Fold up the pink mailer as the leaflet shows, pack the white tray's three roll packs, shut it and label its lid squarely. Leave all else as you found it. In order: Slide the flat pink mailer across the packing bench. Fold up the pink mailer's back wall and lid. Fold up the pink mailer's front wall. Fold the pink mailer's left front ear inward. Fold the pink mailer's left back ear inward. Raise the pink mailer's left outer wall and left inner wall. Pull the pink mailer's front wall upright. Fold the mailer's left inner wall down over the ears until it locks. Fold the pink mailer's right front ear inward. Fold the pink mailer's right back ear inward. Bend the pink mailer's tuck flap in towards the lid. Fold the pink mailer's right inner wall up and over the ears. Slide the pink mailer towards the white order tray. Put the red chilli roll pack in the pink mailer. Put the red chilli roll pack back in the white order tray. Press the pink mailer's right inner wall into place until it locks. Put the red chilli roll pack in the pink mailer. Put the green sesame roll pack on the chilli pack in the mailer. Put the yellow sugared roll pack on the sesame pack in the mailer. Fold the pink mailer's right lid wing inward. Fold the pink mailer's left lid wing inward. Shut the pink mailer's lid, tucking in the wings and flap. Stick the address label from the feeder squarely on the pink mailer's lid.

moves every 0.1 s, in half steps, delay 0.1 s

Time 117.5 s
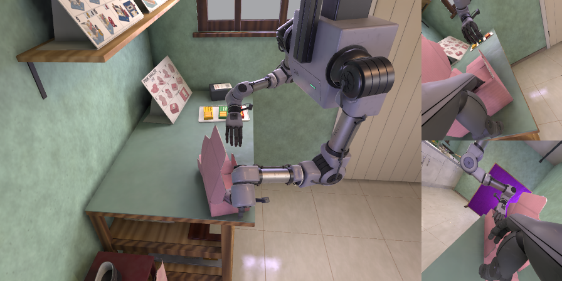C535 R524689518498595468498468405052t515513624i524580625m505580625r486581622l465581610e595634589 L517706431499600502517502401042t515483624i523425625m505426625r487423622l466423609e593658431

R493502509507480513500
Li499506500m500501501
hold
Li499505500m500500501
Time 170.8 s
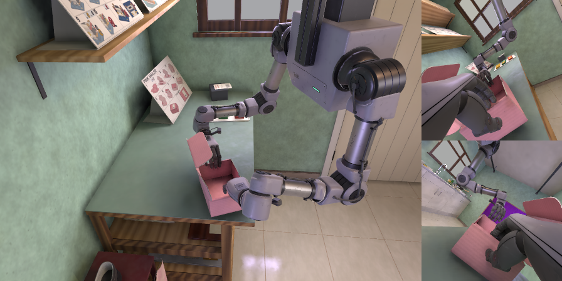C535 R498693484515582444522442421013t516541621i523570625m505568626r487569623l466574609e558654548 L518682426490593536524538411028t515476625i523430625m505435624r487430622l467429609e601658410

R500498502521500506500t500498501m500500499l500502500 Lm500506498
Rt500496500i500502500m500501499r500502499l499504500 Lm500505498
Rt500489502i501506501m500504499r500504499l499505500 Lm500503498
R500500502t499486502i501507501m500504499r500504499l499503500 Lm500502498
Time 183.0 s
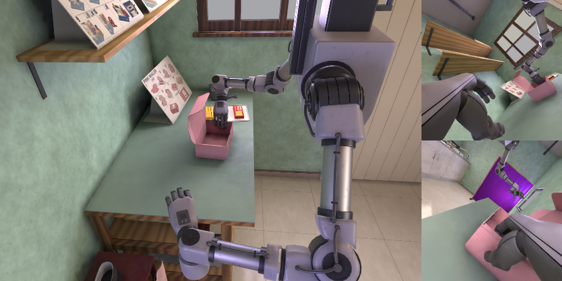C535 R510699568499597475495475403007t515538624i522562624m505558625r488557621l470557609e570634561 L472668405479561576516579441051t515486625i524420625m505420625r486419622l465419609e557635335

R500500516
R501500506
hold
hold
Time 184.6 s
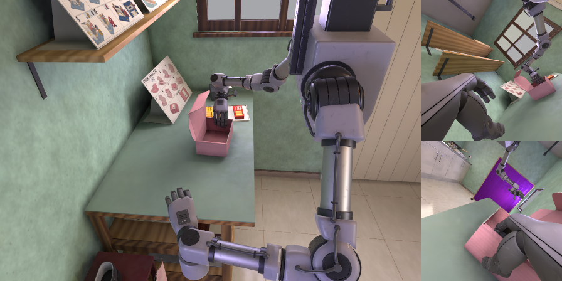C535 R511699574499597475496475403027t516526624i523570625m505567625r487567621l468566609e566633562 L472668405479561576516579441051t515486625i524420625m505420625r486419622l465419609e557635335

R499414496500514500500t500493500i501507500m500507499r499508500l498508500
R501406498504520499500t500490500i501510500m500510499r499510500l498510500
R501424496505524497500t500489500i501511500m500511500r499511500l498510500
R499456496505530497500t500489500i501511500m500511500r499510500l498510500
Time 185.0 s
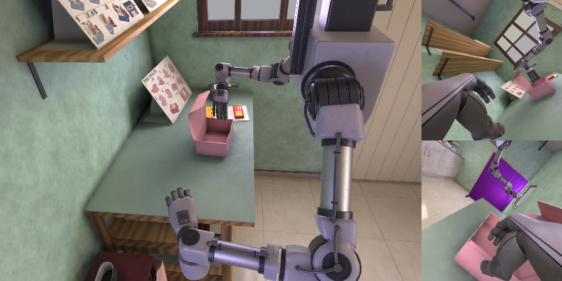C535 R510684574497598478486478403045t515518624i523579625m505576625r487577621l466578609e578628569 L472668405480561576516579441051t515486625i524420625m505420625r486419622l465419609e557635335

R500478500505536495500t500489500i501511500m500511500r499510500l498509500
R501494506505540495500t500489500i501510500m500510500r499510500l499506500
R500498508503542495500i500505500
R500498508503540497500i500501500l499503499
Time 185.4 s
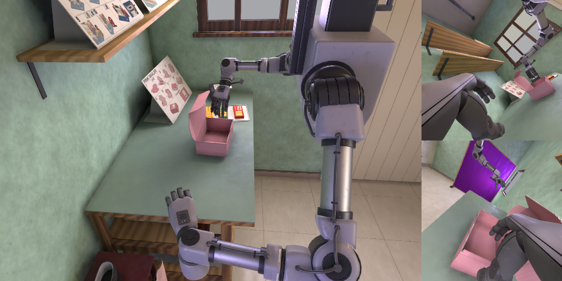C535 R510680574496599483461483409073t515504624i525593625m505590625r485590622l463589609e590619576 L472667404480561576516579441051t515486625i524420625m505420625r486419622l465419609e557635335

R500500506503540497500i500498500
R502502508503540497500
R502502510503542497500
R506502515505540495500
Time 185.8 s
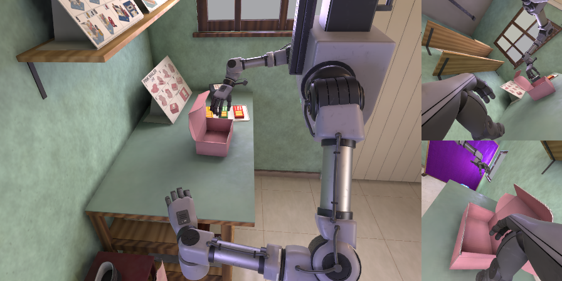C535 R510680576495599487436487424075t515502624i525592625m505591625r485592622l463591608e598609580 L472667404479561576516579441051t515486625i524420625m505420625r486419622l465419609e557635335

R509504520505540495500
R513508528505540497500
R517510535503540497500
R524514545503540495500
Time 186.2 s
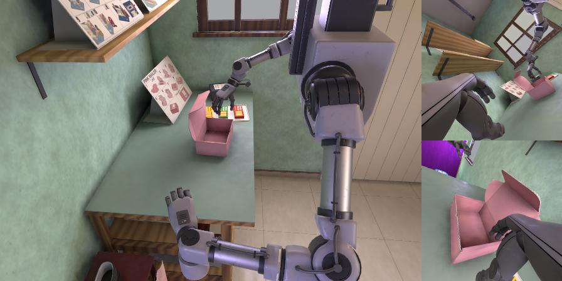C535 R513681581495600492417492445075t515502624i525592625m505591625r485592622l463592608e601594585 L472668404480561576516579441051t515486625i524420625m505420625r486419622l465419609e557635335

R531518556503538495500
R539522573505538495500
R547524587507538494500
R551526594507536494500
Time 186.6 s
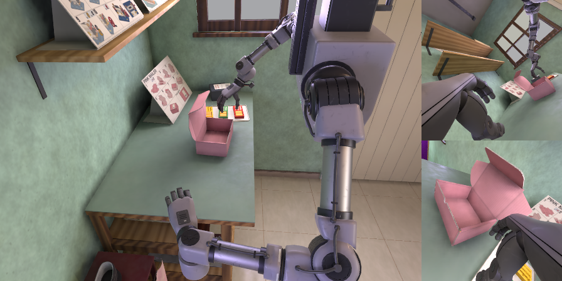C535 R520685594497600495404496471075t515502624i525592625m505591625r485592622l463592608e593577589 L472668404479561576516579441051t515486625i524420625m505420625r486419622l465419609e557635335

R553528596505532497500
R557530595503532497500
R556528589503530495500
R536518559503520495500
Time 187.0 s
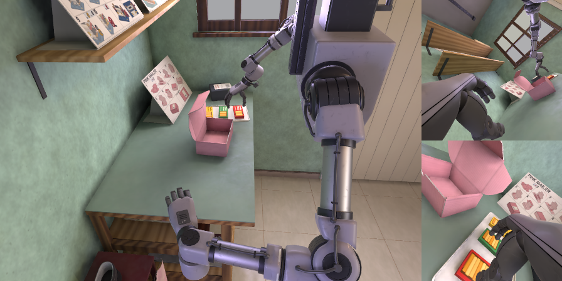C535 R531691614499600499400499494075t515502624i525592625m505591625r485592622l463592608e595579589 L472668404479561576516579441051t515486625i524420625m505420625r486419622l465419609e557635335

hold
hold
hold
R502520500500498502500
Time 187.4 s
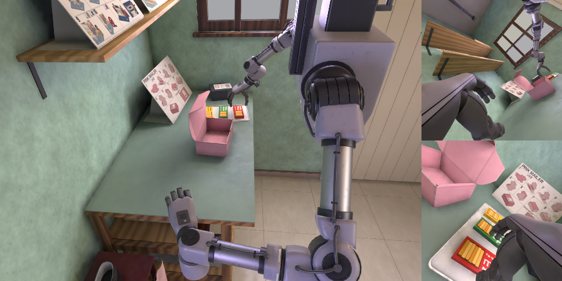C535 R534692619500600500400500500075t515502624i525592625m505591625r485592622l463592608e599583588 L472667404479561576516579441051t515486625i524420625m505420625r486419622l465419609e557635335

R500540500
R501554498
R498554499
R498544500
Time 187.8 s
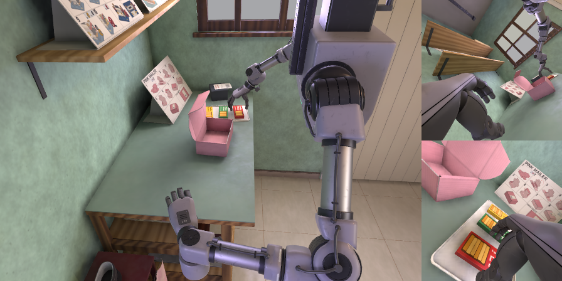C535 R535700619500600500400500499075t515502624i525592625m505591625r485592622l463592608e606597583 L472668404479561576516579441051t515486625i524420625m505420625r486419622l465419609e557635335

R498528500
R500514502
R500506500500498500500
hold
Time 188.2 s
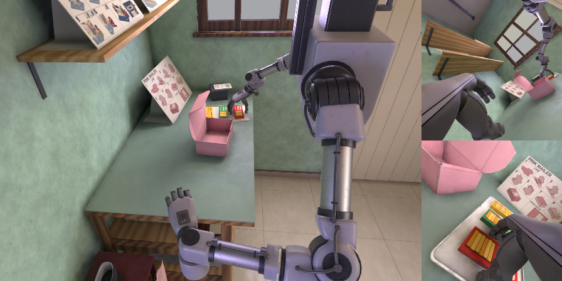C535 R534706619500600500400500499075t515502624i525592625m505591625r485592622l463592608e606608579 L472668404479561576516579441051t515486625i524420625m505420625r486419622l465419609e557635335

R500500500t500503500i500499500m500499500r500499500l500499500
Rt500506500i500495500m500495500r500495500l501496501
Rt500509500i499492500m500492500r501492500l501493501
Rt500511500i499490500m500490500r501490500l502491501
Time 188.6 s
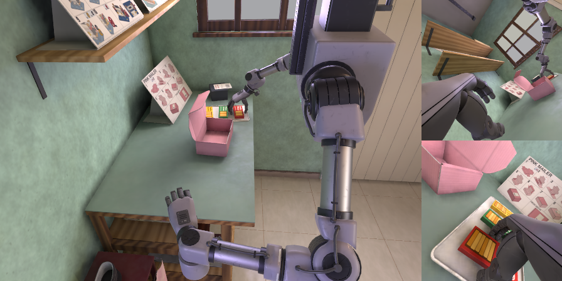C535 R534706619500600500400500498068t515506624i524589625m505588625r485589622l463588609e606608579 L472668405479561576516579441051t515486625i524420625m505420625r486419622l465419609e557635335

Rt500511500i499490500m500489500r501490500l502491500
Rt500511500i499490500m500489500r501489500l502491500
Rt500501500i500499500m500501500r500499500l501496500
Rt501508500i500499500m500501500r500499500
